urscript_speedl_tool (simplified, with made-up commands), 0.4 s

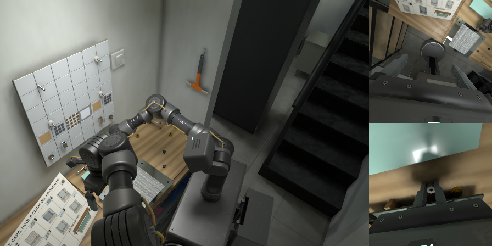R -188 1286 897, 8 100 -6, 58 0 81, 20. L -161 790 461, 0 100 0, 36 0 93, 110. Base. Camera 1315, 8 70 71, 99 -12 0

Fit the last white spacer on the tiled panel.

right: speedl(in_tool([0.002, -0.005, -0.133, 0.00, 0.00, 0.00]), a=5)
right: rq_move(229)
left: speedl(in_tool([0.000, 0.000, 0.000, 0.00, 0.00, 0.00]), a=5)
left: rq_move(0)
set_base([0.000, 0.000, 0.000])
